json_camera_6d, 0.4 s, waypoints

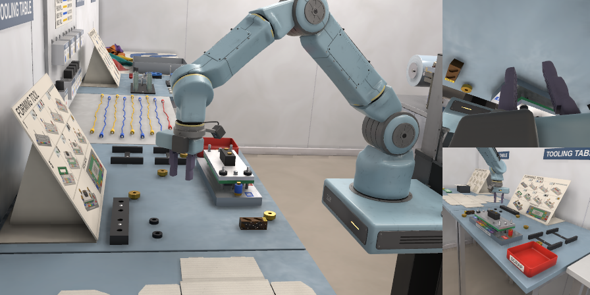R -76 59 1173, -7 96 27, -85 -20 48, 32. Base. Camera 480, 7 -96 -27
{"arm": {"position": [-0.076, 0.059, 1.173], "rotation": [-0.517, 0.202, -0.832, -0.853, -0.198, 0.482], "gripper": 0.032}, "base": [0.000, 0.000, 0.000]}

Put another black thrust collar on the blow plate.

{"arm": {"position": [-0.126, 0.099, 1.125], "rotation": [-0.517, 0.199, -0.832, -0.853, -0.198, 0.483], "gripper": 0.032}, "base": [0.000, 0.000, 0.000]}
